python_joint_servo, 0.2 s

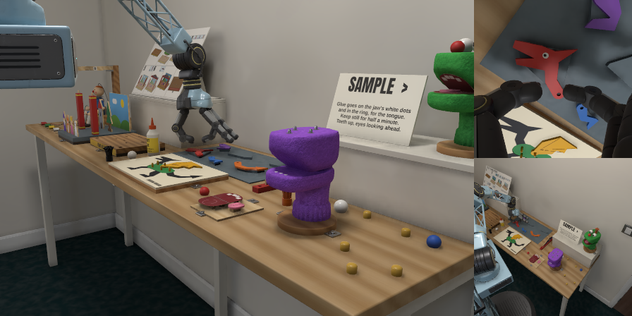R joints -76 69 -36 78 41 46 62, 529 632 47, 7 -6 -100, 85 -53 9, 26, tips 0 -26 157, 30 119 162, 0 23 159, -30 119 162. Torso joints 607. Camera 186 -746 313, 32 92 -22, 94 -33 -1
arm.servo_j([-1.332, 1.207, -0.627, 1.363, 0.718, 0.807, 1.084])
arm.gripper.move(0.026)
arm.move_thumb(0.000, -0.026, 0.157)
arm.move_index(0.030, 0.119, 0.162)
arm.move_middle(0.000, 0.023, 0.159)
arm.move_ring(-0.030, 0.119, 0.162)
torso.move(0.607)

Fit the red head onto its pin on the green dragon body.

arm.servo_j([-1.329, 1.209, -0.621, 1.360, 0.720, 0.797, 1.075])
arm.gripper.move(0.024)
arm.move_index(0.030, 0.121, 0.160)
arm.move_middle(0.000, 0.021, 0.159)
arm.move_ring(-0.030, 0.122, 0.159)
